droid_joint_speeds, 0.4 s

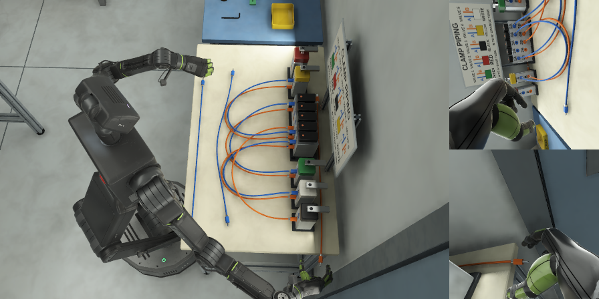R joints 10 35 65 55 67 -70 -9, 394 -667 42, 66 53 -54, 63 -78 0, 83, tips 15 -3 124, 23 92 126, 6 97 126, -10 40 66, -21 39 60. L joints 23 44 -20 125 39 -62 -45, 518 219 187, 74 27 -62, -34 94 1, 13, tips 15 -27 124, 15 -67 125, 6 -43 74, -9 -40 66, -22 -39 59. Torso joints 451. Base. Camera -2 -682 1607, 23 35 -91, 82 -57 -1

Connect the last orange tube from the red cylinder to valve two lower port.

[0.04, -0.06, -0.04, 0.01, -0.06, 0.11, 0.04, 0.49, 0.000, 0.042, 0.001, 0.001, -0.037, 0.001, 0.000, -0.038, 0.000, 0.000, 0.000, 0.000, 0.000, 0.000, 0.000, 0.00, 0.00, 0.00, 0.00, 0.00, 0.00, 0.00, 0.86, 0.000, 0.000, 0.000, 0.000, 0.000, 0.000, 0.000, 0.000, 0.000, 0.000, 0.000, 0.000, 0.000, 0.000, 0.000, 0.000, 0.000, 0.000, 0.000]
